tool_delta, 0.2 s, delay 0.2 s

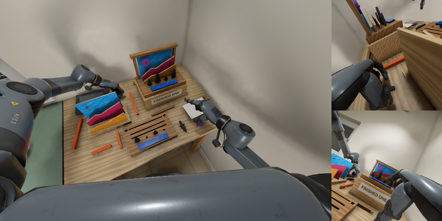R 127 487 314, -51 72 47, -34 -67 66, 70, tips 17 -13 122, 29 104 124, 6 43 75, -13 40 67. L -312 605 486, 6 98 -20, -88 -4 -48, 7, tips 18 -30 108, 25 -63 109, 6 -44 75, -13 -40 67. Base. Head -4 57. Camera 639, 0 84 54, 100 0 0

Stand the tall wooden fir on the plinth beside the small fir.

R500500500500500500499t500500500i500502500m500500499r500500500 L497500514500500499500t500500500i500500500m500500500r500500500 B500500500
